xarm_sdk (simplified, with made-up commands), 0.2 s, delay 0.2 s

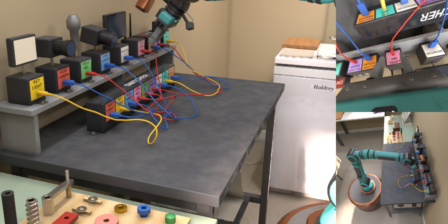R 792 -131 196, 58 -2 -82, 4 100 0, 42. Camera 211 1380 463, 31 -89 -32, -94 -33 1
arm.set_servo_cartesian([791.6, -130.9, 195.9, 179.9, 35.4, 177.4])
arm.set_gripper_position(321)

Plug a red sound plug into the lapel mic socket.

arm.set_servo_cartesian([730.4, -127.8, 249.9, 180.0, 35.3, 177.5])
arm.set_gripper_position(539)
